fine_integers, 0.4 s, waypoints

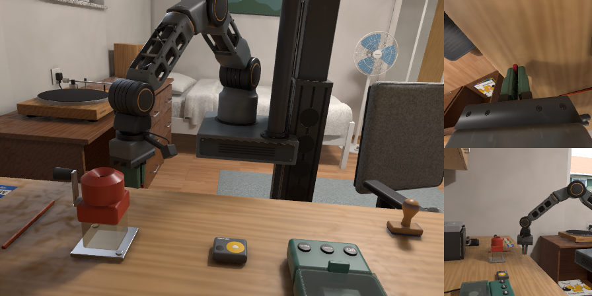R 283 482 42, 0 1 -100, 30 95 1, 6. Camera 72 1139 371, 3 -94 -34, -100 -5 6
28347,48190,4170,4744,31049,97,619

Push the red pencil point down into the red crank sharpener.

28101,50051,13614,7496,34550,3486,3
